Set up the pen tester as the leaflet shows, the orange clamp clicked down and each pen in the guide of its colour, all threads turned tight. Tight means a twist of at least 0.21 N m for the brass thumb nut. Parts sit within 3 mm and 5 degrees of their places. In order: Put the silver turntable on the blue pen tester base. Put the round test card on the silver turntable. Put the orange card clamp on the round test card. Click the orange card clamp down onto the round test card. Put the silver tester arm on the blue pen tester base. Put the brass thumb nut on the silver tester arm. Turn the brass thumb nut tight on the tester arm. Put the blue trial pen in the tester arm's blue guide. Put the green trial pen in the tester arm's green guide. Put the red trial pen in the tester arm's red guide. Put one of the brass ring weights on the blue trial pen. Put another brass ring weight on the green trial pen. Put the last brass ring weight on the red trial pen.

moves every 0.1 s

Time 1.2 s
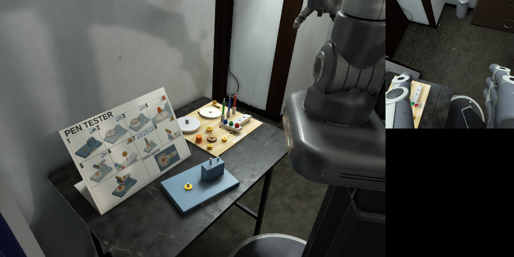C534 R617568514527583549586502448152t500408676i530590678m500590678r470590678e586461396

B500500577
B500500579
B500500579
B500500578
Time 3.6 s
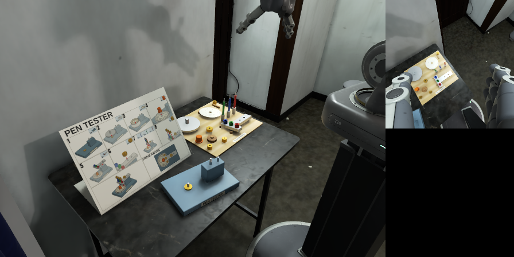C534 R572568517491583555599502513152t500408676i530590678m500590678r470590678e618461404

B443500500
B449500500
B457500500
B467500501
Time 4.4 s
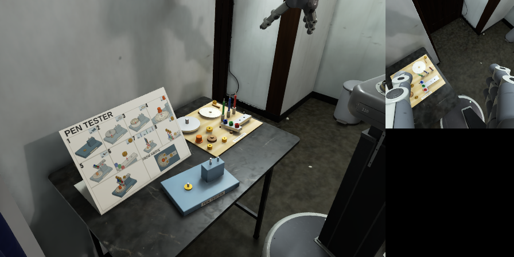C534 R594568530491583555599502512152t500408676i530590678m500590678r470590678e643461418

B500500474
R502500501 B500500463
B500500454
R500500500 B500500446
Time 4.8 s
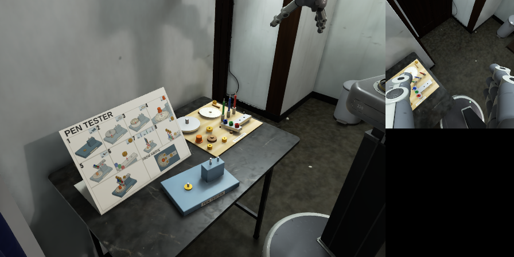C534 R608568537498583556600502500152t500408676i530590678m500590678r470590678e642461419

B500500438
R501500501 B500500432
B500500428
B500500426
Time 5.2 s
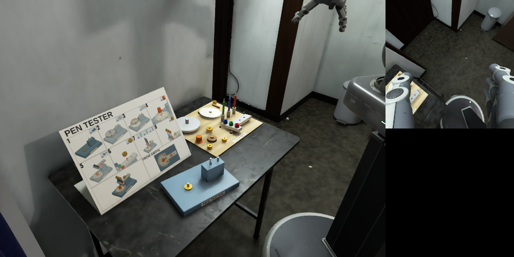C534 R634568545510583555598502478152t500408676i530590678m500590678r470590678e642461422

B500500424
B500500423
B500500424
B500500428
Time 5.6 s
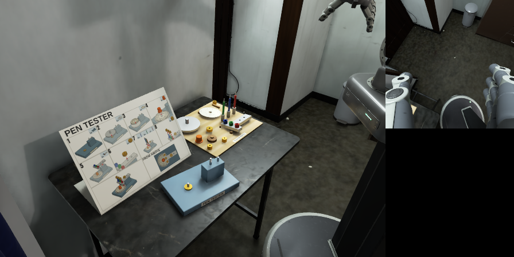C534 R664568547523583551590502456152t500408676i530590678m500590678r470590678e642461426

B500500432
B500500438
B500500445
B500500453
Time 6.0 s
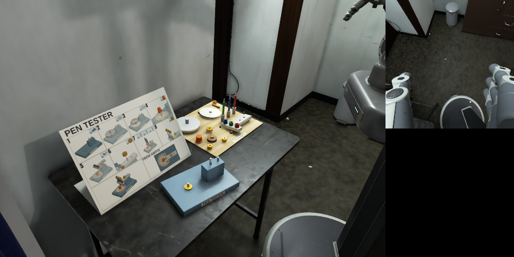C534 R687568543532583546580502440152t500408676i530590678m500590678r470590678e643461428

B500500463
B500500473
B500500483
R499499500 B500500493
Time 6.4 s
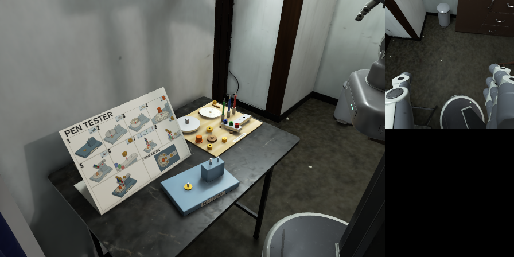C534 R695568541535583543576502434152t500408676i530590678m500590678r470590678e644461430

hold
R499500500
hold
hold
hold
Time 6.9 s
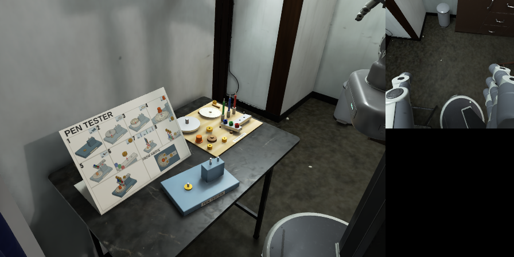C534 R695568541535583543576502435152t500408676i530590678m500590678r470590678e644461430

Ri500502499r500502499
Ri500511495r500511495
Ri500517491r500517491
Ri500523487r500523487
Ri500521487r500521487
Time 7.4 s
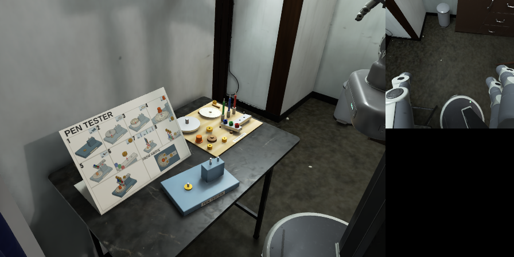C534 R695568541535583543576502435152t500408676i530606670m500590678r470606670e644461430

Ri500519487r500519487
hold
hold
Ri500502498r500502498
R493499500500499500500t500509500m500492500
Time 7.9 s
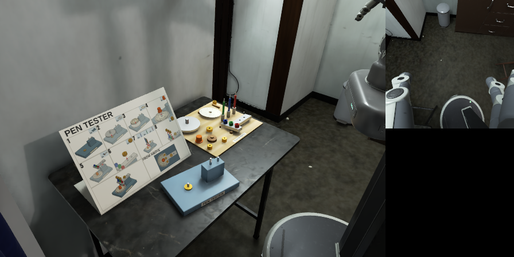C534 R695568541535583543576502435152t500407676i530623659m500590678r470623659e644461430

R481498501500497500500t500512500m500488500
R468500502500494500500t500511500m500489500
R457504503499491500500t500509499m500490499
R450509503499488500500t500508499m500489499
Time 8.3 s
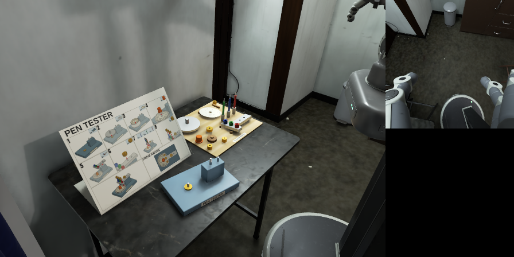C534 R681568542531583546581502441134t500420676i530622659m500577678r470622659e642461427

R448511504499487501500t500507500m500489500
R449511503499486501500t500507500m500488500
R449512503499485501500t500507500m500487500
R449512503499484501500t500507500m500488500
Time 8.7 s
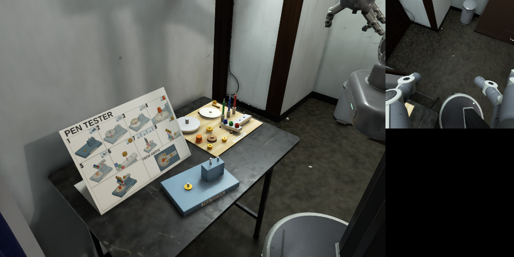C534 R658573543521584550592501460111t500428676i530622659m500562678r470622659e641461426

R449513504499483500500t500508499m500488500
R449513504499482500500t500508499m500488500
R450513503499481501500t500509500m500488500
R451513501499481501500t500509500m500488500
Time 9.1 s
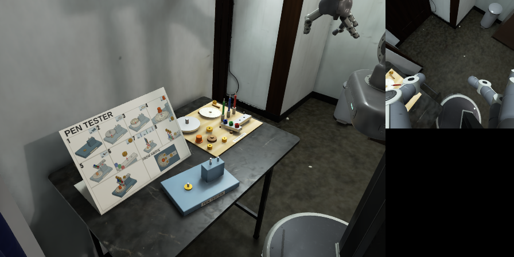C534 R635579545507585553599500486088t500437676i530622659m500548678r470622659e641461430

R453513501498482501500t500510500m500488500
R452513501498482500500t500510500m500488500
R452513500499481500500t500510500m500488500
R453513498499482501500t500511500m500488500
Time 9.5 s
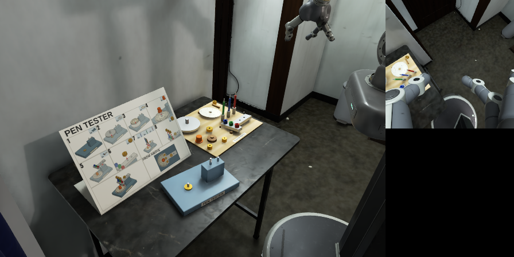C534 R613585545493586550599500514063t500447676i530622659m500534678r470622659e640462438

R453513498499482500500t500512500m500495500
R451513497499482500500t500512500m500495500
R450514496498482500500t500512500
R450514494498482500500t500512500
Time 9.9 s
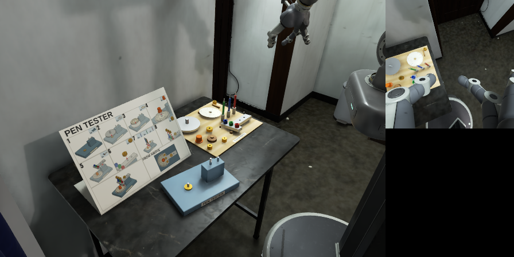C534 R592591544480587545591499541043t500460676i530622659m500526678r470622659e636463447

R450514494499482500500t500512500
R450515493499483500500t500505499i500501499m500491498r500501499e494509529
R449515492499484500500t500503500i500503498m500500499r500503498
R450514492499486500500t500505499i500502498m500494498r500502498
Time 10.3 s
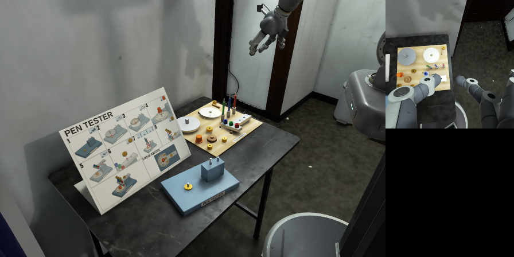C534 R569597541471588537577499563029t500469676i530622659m500521677r470622659e632467460

R450514490499486500500t500503500i500503497m500504501r500503497
R451515488499488500500
R451515488500490500500i500501499r500501499
R451516487500492500500
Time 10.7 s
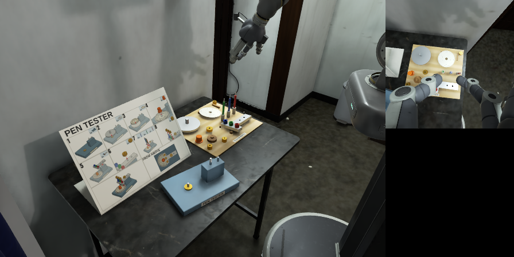C534 R547604536465589529564500577029t500472676i530625657m500524678r470625657e622473469

R451517486500495500500
R453518487500498500500
R453520487
R454523487
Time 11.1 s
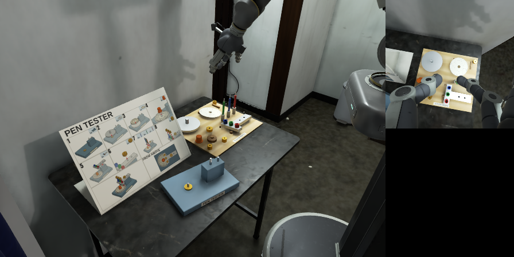C534 R525613530464589527560500580030t500472676i530625657m500525678r470625657e605480471

R456526487
R459530488
R462534489
R466538491
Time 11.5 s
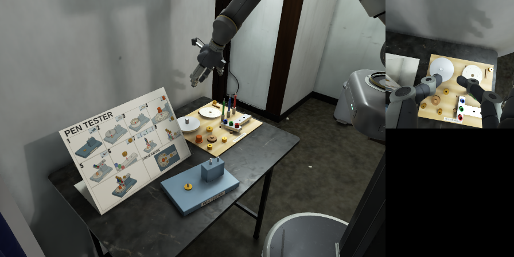C534 R506626525464589527560500580030t500472676i530625657m500525678r470625657e586491469

R471542493
R479546495
R487548496
R494544498
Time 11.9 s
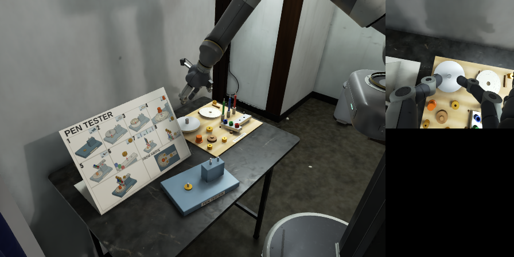C534 R495646522465590527560500580030t500472676i530625657m500525678r470625657e571507469

R499534500
R501521501
hold
hold
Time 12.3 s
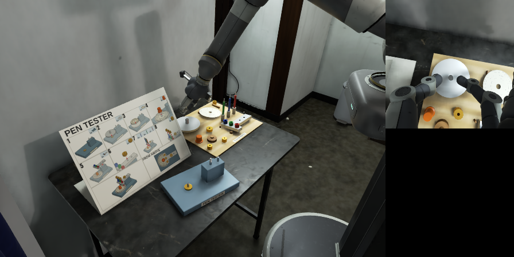C534 R495657522464589527560500580030t500472676i530625657m500525678r470625657e567515470

R500499500
hold
R500505501
R501514502
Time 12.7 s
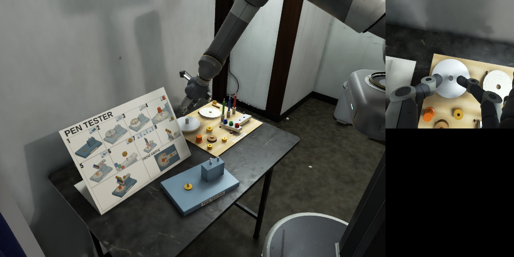C534 R495657522464589528560500580030t500472676i530625657m500525678r470625657e566515470

R501522503
R501525503
R501523503
R501519502
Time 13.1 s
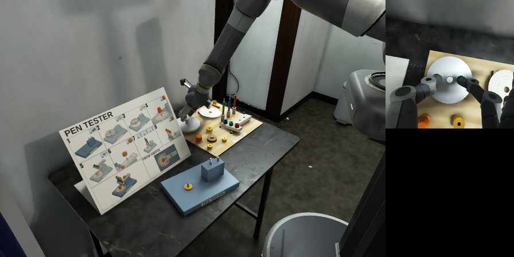C534 R495668523464589527560500580030t500472676i530625657m500525678r470625657e564523472

R501513501t500504500m500495500
R500506501
Rt500504500
R500501500t500504500m500495500
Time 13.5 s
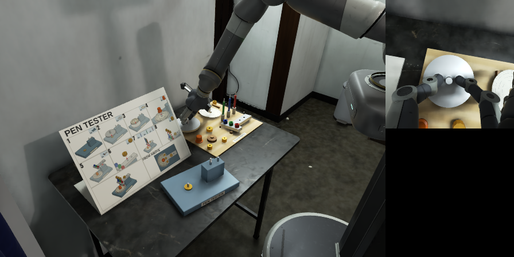C534 R495671523464589528560500580022t500475676i530625657m500521678r470625657e563526473

Rt500504500m500495500
Rt500504500m500495500
Rt500504500m500495500
Rt500504500m500495500
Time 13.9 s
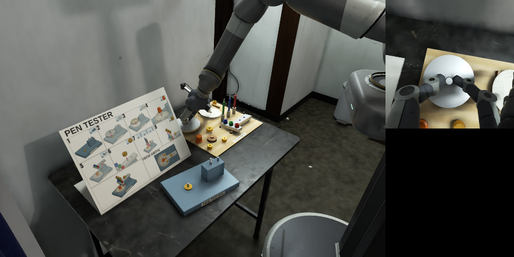C534 R495672523464589528560500580013t500479676i530625657m500516678r470625657e563527473

Rt500503499i500499501m500494498r500499501
R500499500t500512495i500494505m500481491r500494505
R500497500t500520491i500493506m500469483r500493506
R500489500500499501500t500522489i500492506m500467481r500492506
R500477500t500523490i500492506m500466482r500492506
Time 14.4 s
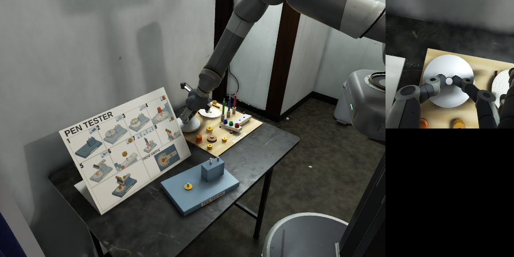C534 R495670523464589527560500580009t500481675i530618662m500514677r470618662e563525473

R500464499500498500500t500522490i500492506r500492506
R501453497500496500500i500492505r500492505
R500446497500494500500i500492505m500466481r500492505
R501444496499494500500i500492505r500492505e531462507
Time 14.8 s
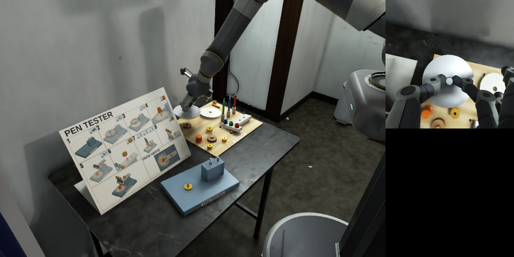C534 R495651522462589526556500583009t500482675i530608669m500514678r470608669e571510473

R500444493499494500500i500492505r500492505e533464507
R501445490500493499500i500492505r500492505e532466503
R500447485500492499500i500492504r500492504
R501449479500491500500
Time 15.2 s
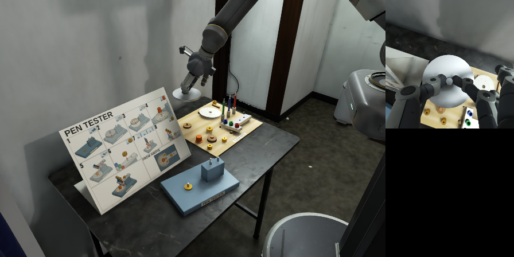C534 R496627518460589522547500588009t500482675i530599674m500514678r470599674e585494473

R501455471499491500500
R501462462499491500500i500497501r500497501
R501474455500491500500
R501487449500490500500
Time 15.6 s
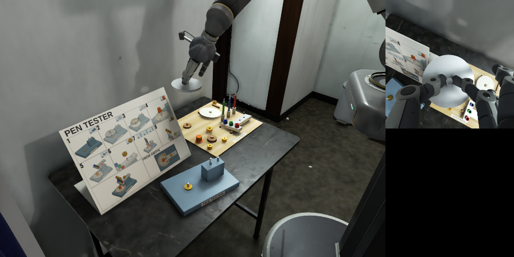C534 R496611502457589516534500594009t500482675i530595676m500514678r470595676e595483467

R501496446499490500500
R502499446499490500500
R502499446500490500500
R501499446500490500500
